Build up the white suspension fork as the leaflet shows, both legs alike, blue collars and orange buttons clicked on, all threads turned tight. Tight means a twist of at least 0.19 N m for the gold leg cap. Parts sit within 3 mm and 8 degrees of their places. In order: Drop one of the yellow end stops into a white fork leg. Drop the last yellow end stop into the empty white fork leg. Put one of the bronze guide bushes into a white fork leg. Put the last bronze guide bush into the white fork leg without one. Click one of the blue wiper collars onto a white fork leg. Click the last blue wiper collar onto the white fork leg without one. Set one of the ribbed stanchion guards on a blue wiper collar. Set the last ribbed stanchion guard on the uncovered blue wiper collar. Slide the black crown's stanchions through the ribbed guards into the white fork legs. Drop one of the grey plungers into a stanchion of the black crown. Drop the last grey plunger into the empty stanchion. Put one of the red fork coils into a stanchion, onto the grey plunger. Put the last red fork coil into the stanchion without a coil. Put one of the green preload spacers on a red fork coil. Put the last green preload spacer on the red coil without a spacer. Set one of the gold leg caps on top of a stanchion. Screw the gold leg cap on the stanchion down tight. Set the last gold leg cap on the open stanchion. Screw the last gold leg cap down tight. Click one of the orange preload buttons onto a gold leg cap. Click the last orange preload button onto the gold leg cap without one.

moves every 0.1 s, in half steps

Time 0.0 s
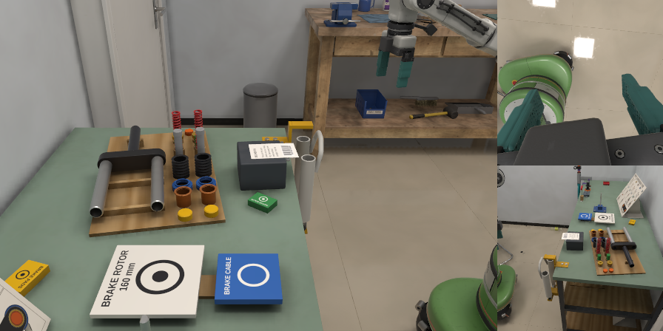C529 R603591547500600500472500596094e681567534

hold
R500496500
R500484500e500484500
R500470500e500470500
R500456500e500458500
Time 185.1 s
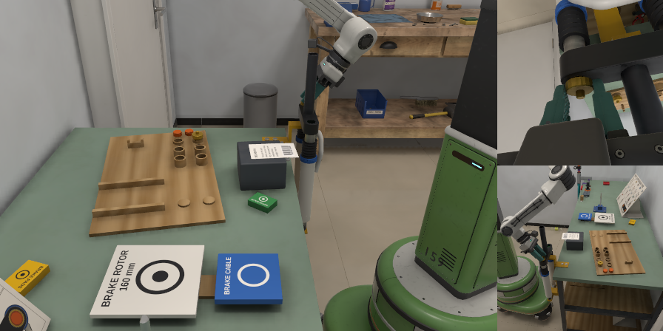C529 R542608549442582502497500400030e516510521

R502502499
hold
R502502499502498499511
hold
hold
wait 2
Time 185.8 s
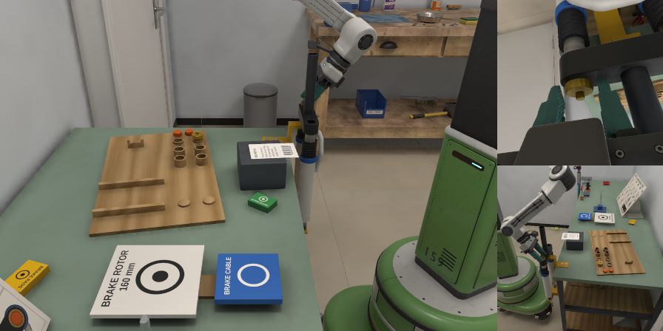C529 R543608549443582502497500400041e516510521

R500498500
R500498500500488500500e504498502
R500500500500466500500
R500500497500438500500
R500500494500412500500e510540494
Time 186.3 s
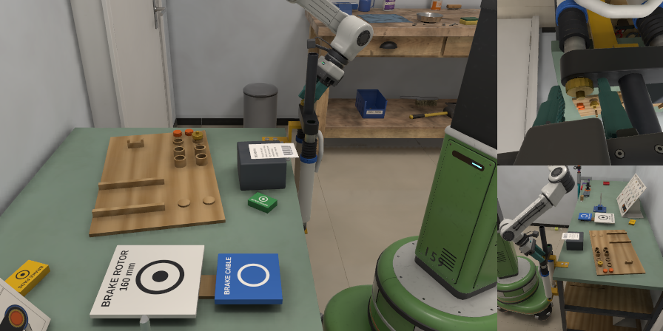C529 R543608549445582483530500405041e517513521

R502500496500398500500
R505500496500392500500e501540486
R503500495500392500500
R505500496500392500500
R505500496500392500500e468532469
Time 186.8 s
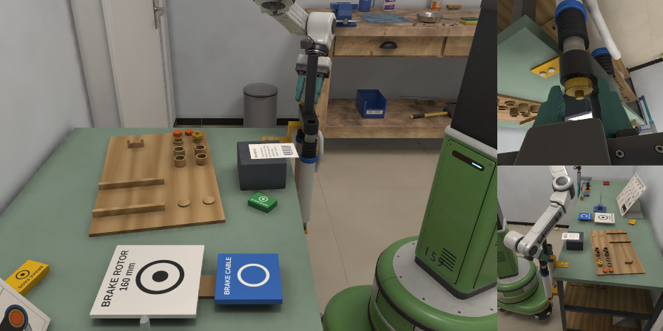C529 R544608548479582446593500464041e516524516

R504502499500392500500
R504500502502392499500
R504500499502392499500e431534433
R504500502500392500500
R505500503500392500500
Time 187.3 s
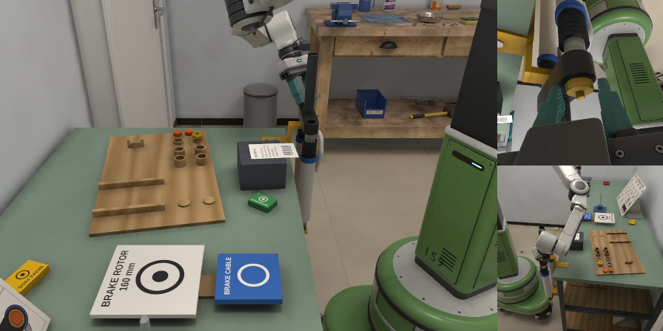C529 R545608548534582454580500559041e501533501

R503500503500392500500e433546389
R501500504500390500500
R503500503502402499500e457540389
R503498503502424499500
R501498502499452498479
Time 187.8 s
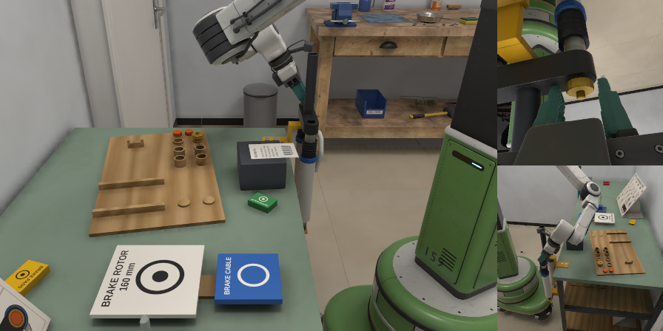C529 R545608549557582501499500600041e488544473

R501500502499480498500
hold
R500500500500500500500
hold
hold
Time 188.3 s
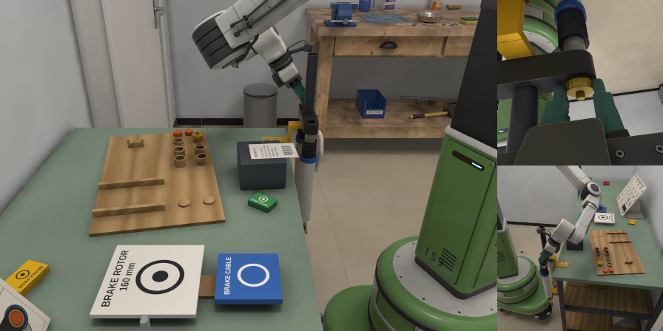C529 R545608549557582503494500600030e488545470

hold
hold
R500500500500512500500
R500500497500534500500
R500500497500562500500
R499500496500588500500e531458603
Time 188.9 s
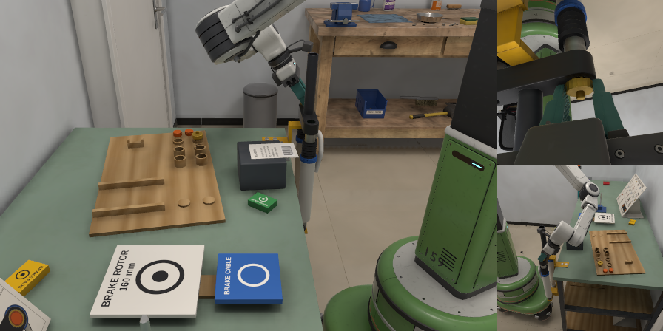C529 R545608549557582489519500598030e490543478

R499500496501602502500
R497500497501608502500
R497500497501608502500e569458604
R496500498501610502500
R496500498500610500500e570460577
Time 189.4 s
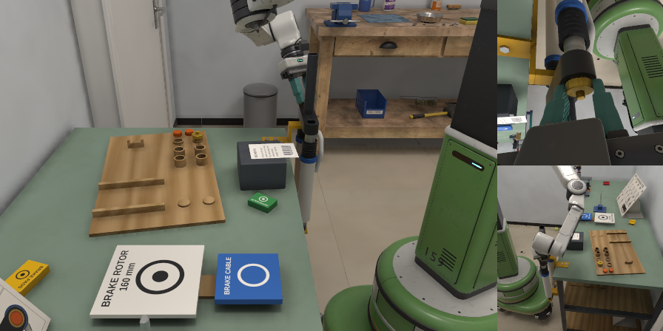C529 R544608548523582447592500539030e506531506

R496500501500610500500
R496500501500610500500
R496500501502610499500e536464535
R494500502502608499500
R495500504500608500500e513462521
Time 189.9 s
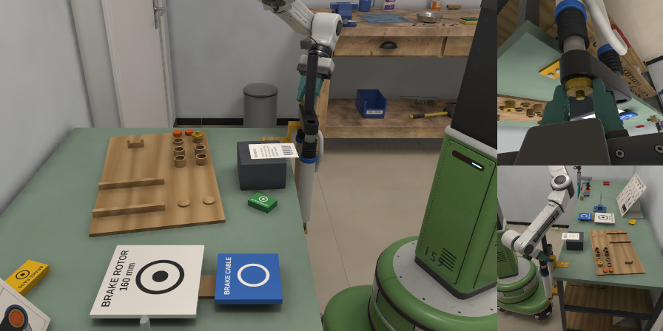C529 R543608548467582453582500443030e517522518

R497500505500610500500
R498500504500610500500e496454514
R500500506500596500500
R501500504500574500500
R501500502499546498500e493476504
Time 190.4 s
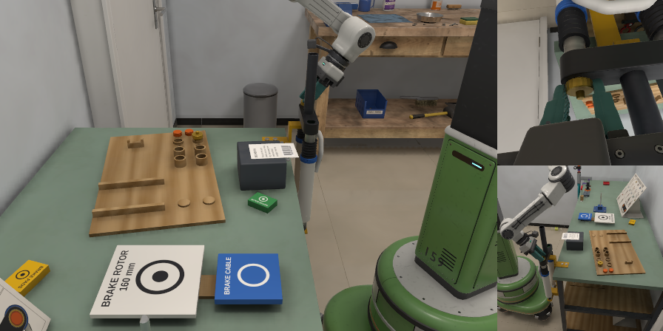C529 R542608549442581496506500400030e517512521

R500500500499520498500
R502500499
hold
hold
R502500499500500500511
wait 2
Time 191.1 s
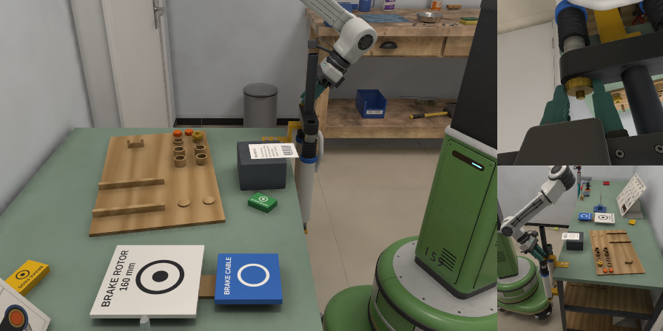C529 R543608549442582502497500400031e516510521

hold
hold
hold
R500500500500488500500
R499500498500466500500
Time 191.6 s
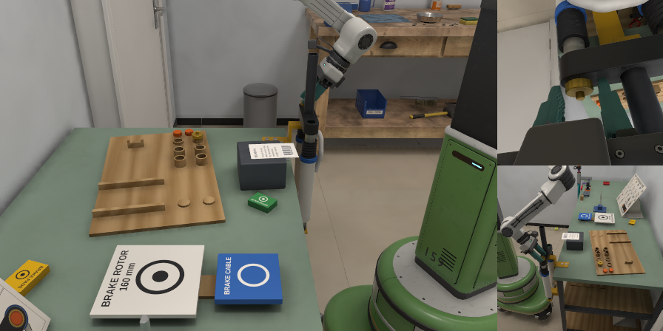C529 R543608549442582498504500400041e517510521

R499500498502438499500
R500498497500412500500e509536492
R502498496500398500500
R505500496500392500500e502538487
R503502495500392500500
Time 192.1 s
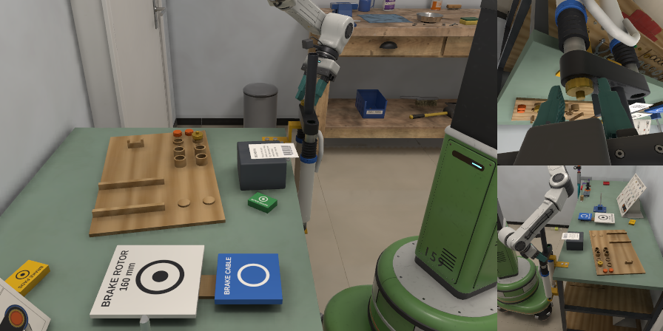C529 R543608548460582459572500430041e518520519

R505500496500392500500
R505500496500392500500e467534465
R504500499500392500500
R506500500500392500500e444530448
R504502502500392500500
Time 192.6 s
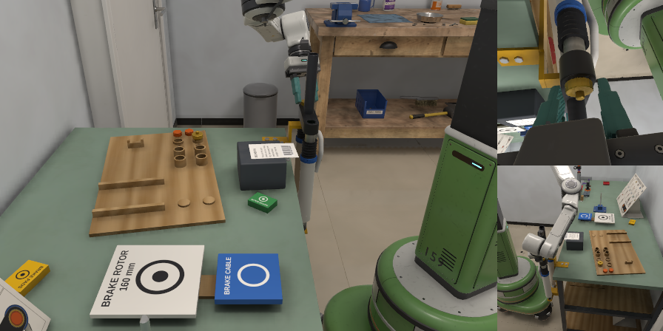C529 R544608548519582446594500533041e509529509

R504500502500392500500
R504500502500392500500e425540401
R503500503500390500500
R504500505500390500500e441544380
R504498505502404499500
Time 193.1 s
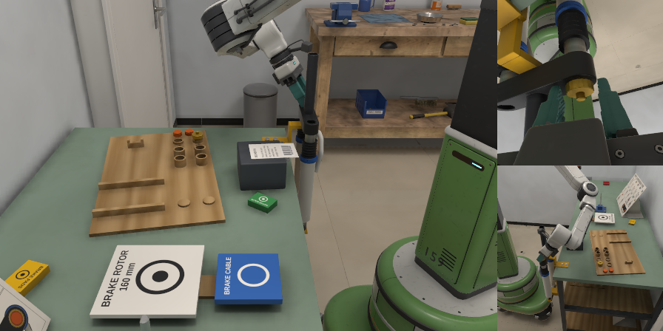C529 R545608549556582487523500597041e491540483

R503498503502426499500
R500500503500452500480
R500500500500478500500
hold
hold
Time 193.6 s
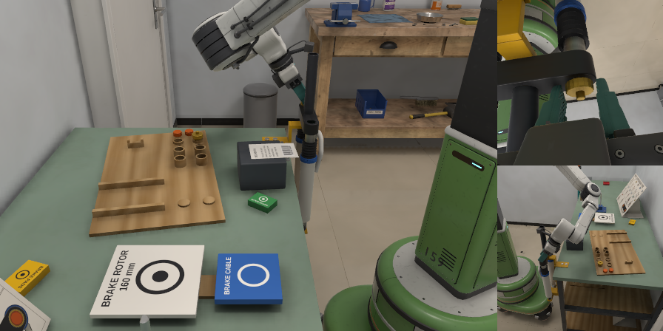C529 R545608549557582504494500600037e488546469

hold
hold
hold
hold
R500500500500512500500
R499500498500534500500e505480543
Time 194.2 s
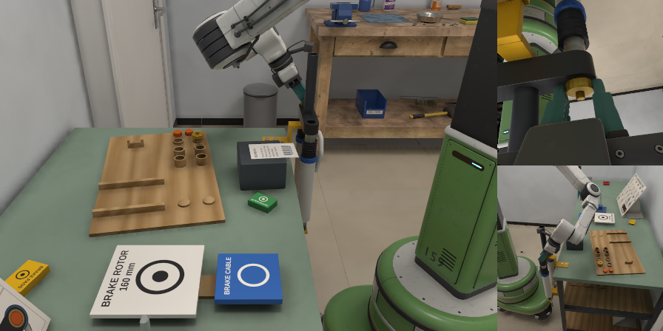C529 R545608549558582500501500600030e488545470

R500500497498562501500
R499500496498588501500
R499500496500602500500
R497500497500608500500e560452615
R497500497501608502500
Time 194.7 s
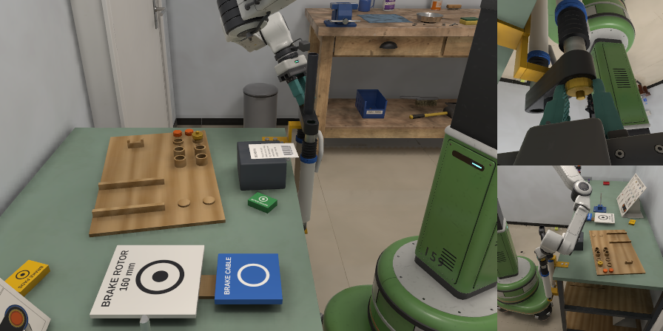C529 R545608548538581456576500565030e498535496

R496500498501610502500
R496500498501610502500e570460574
R496500501500610500500
R496500501500610500500
R496500501502610499500e534464536
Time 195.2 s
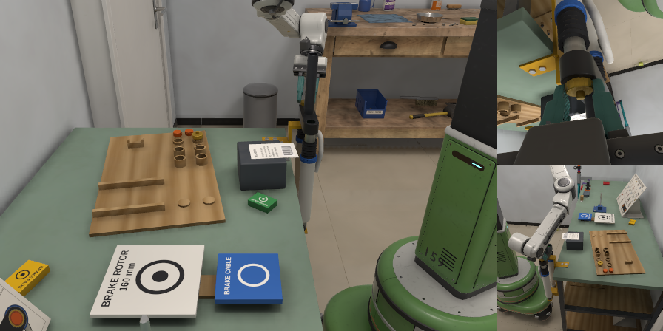C529 R543608548483582445595500470030e515526515

R495500504502608499500
R495500504500608500500
R497500505500610500500e503458516
R498500504502610499500
R500500506500596500500e494456511
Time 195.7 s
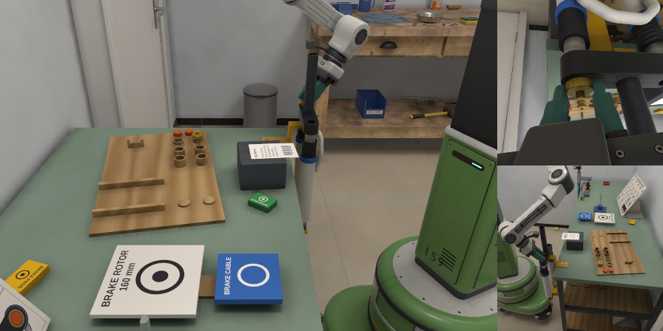C529 R542608549444582485526500403030e518515520

R501500504500574500500
R501500502500546500500
R500500500499520498500
hold
R502500499500500500500
hold
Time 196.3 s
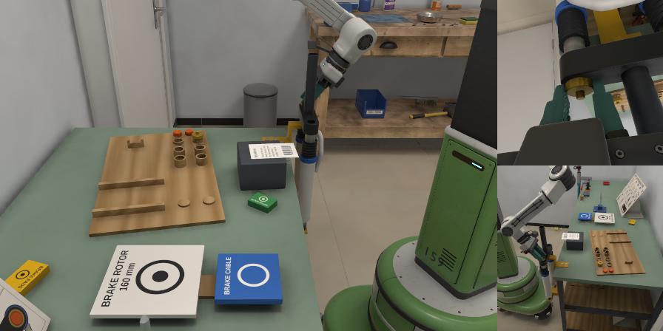C529 R542608549442582502497500400030e516510521

hold
R502500499500500500511
hold
hold
hold
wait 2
